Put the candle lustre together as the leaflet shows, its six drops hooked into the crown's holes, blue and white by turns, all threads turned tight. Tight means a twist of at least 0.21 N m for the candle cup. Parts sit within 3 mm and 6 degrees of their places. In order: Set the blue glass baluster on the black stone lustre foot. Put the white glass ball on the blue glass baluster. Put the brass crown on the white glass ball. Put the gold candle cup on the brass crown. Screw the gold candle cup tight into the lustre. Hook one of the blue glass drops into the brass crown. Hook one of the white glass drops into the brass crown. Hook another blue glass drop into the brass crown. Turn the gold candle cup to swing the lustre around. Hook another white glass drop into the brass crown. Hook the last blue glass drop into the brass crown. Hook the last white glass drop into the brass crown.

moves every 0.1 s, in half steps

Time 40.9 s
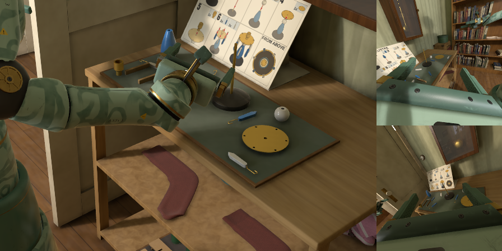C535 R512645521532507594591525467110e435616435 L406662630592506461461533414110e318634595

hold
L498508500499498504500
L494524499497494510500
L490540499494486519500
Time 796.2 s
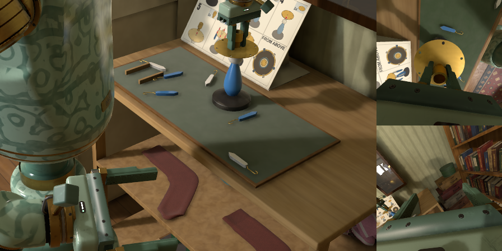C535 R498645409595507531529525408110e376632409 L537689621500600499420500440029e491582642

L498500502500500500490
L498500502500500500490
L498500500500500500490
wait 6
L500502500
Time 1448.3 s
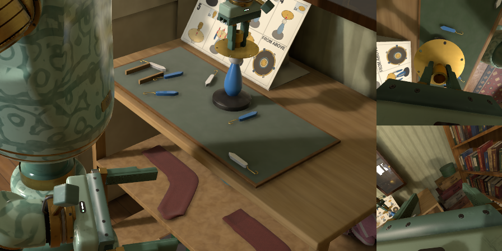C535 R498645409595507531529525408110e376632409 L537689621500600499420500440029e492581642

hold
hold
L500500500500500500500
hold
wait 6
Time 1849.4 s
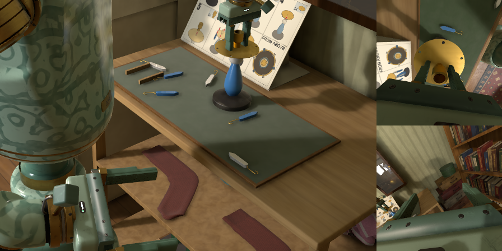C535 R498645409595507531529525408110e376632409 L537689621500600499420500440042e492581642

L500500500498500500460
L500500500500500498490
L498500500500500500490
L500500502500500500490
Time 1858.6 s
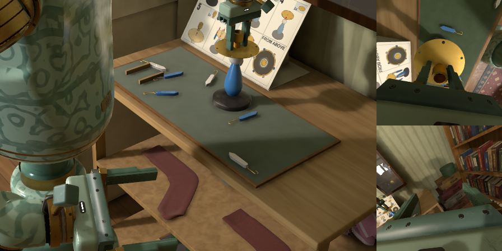C535 R498645409595507531529525408110e376632409 L537689621500600499420499440029e491582642

L500502500500500500461
hold
L500502500500500500500
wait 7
L500502500500500500515
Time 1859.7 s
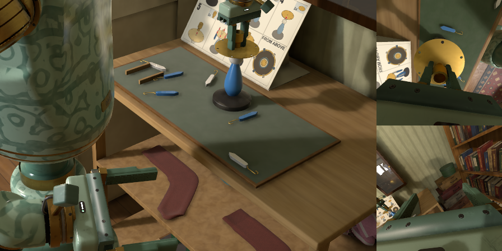C535 R498645409595507531529525408110e376632409 L537689621500600499420500440029e491581642

hold
hold
hold
L500500500500500500460
L500500500500500500460
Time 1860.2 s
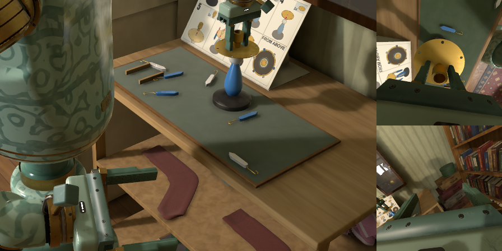C535 R498645409595507531529525408110e376632409 L537689621500600499420500440032e492581642

L500500500500500500468
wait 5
L500502500
hold
hold
L500502500500500500515
hold
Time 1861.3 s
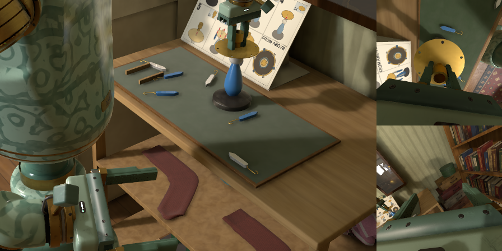C535 R498645409595507531529525408110e376632409 L537689621500600499420500440040e492581642

hold
hold
L498500502500500500460
L498500500500500500460
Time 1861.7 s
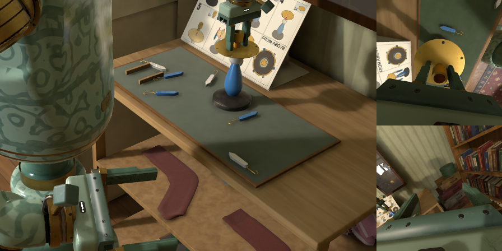C535 R498645409595507531529525408110e376632409 L537689621500600499420500440029e492581642

L500502500500500500471
hold
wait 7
L500502500500500500515
hold
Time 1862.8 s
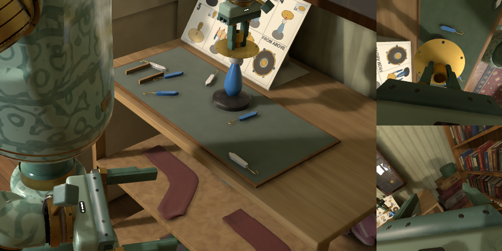C535 R498645409595507531529525408110e376632409 L537689621500600499420500440040e492581642

hold
hold
L500500500498500500460
L500500500498500500460
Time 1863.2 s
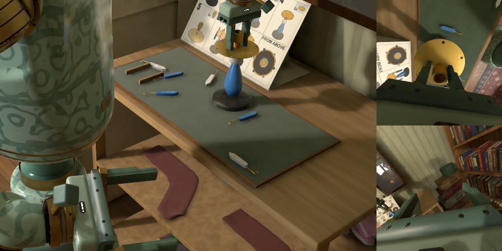C535 R498645409595507531529525408110e376632409 L537689621500600499420499440029e492581642

L500500500500500500461
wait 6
L500502500
hold
hold
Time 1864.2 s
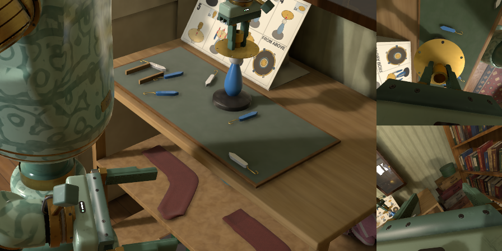C535 R498645409595507531529525408110e376632409 L537689621500600499420499440029e492581642

L500502502500500500515
hold
hold
L498500500
L498500500500500500460
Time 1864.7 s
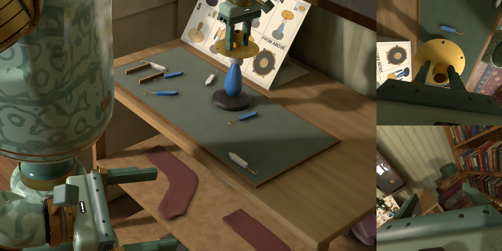C535 R498645409595507531529525408110e376632409 L537689621500600499420500440044e492581642

L500500500500500500460
L500500500500500500461
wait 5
L500502500
hold
hold
L500502500500500500515
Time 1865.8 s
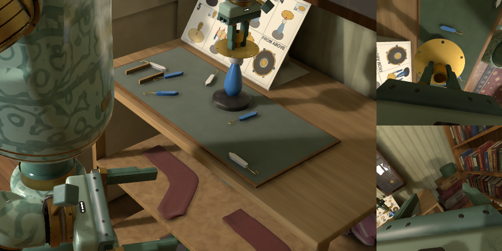C535 R498645409595507531529525408110e376632409 L537689621500600499420500440029e492581642

hold
hold
hold
L498500500500500500460
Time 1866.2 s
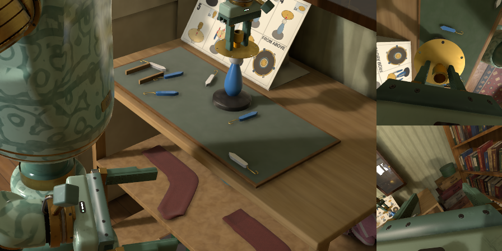C535 R498645409595507531529525408110e376632409 L537689621500600499420500440041e492581642

L498500500500500500460
L500502500500500498471
Le497510504
hold
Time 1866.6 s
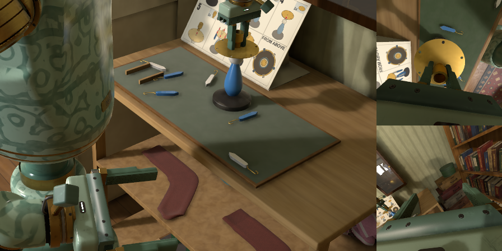C535 R498645409595507531529525408110e376632409 L537689621500600499420500440029e491582642

hold
hold
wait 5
L500502500500500500515
hold
